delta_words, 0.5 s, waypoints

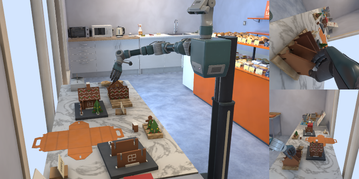R -163 506 1914, -42 89 -20, 27 -9 -96, 18, tips 14 30 125, 21 64 126, 4 63 125, -13 64 121, -28 66 110. Base. Camera 630, -1 29 96, 100 2 0

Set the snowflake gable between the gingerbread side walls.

R down 39 open 1t500499500i500501500m500500500r500500500l500500500 B500500500
